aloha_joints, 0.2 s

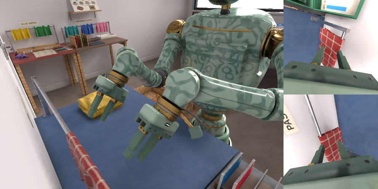R joints 57 -14 -11 80 135 107 72, 686 -86 1045, 70 3 -72, -72 5 -69, 41. L joints 81 25 -66 80 67 -82 -20, 698 122 1043, 69 -13 -71, 72 -4 70, 41. Torso joints 323. Base. Camera 869 353 1376, -57 -66 -50, -74 67 -4
[1.418, 0.432, -1.145, 1.403, 1.172, -1.435, -0.350, 0.37, 0.995, -0.239, -0.196, 1.401, 2.361, 1.863, 1.254, 0.38, 0.323, 0.000, 0.000, 0.000]

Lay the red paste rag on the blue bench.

[1.456, 0.347, -1.140, 1.199, 1.147, -1.346, -0.474, 0.37, 1.096, -0.260, -0.141, 1.198, 2.422, 1.695, 1.323, 0.38, 0.323, 0.000, 0.000, 0.001]
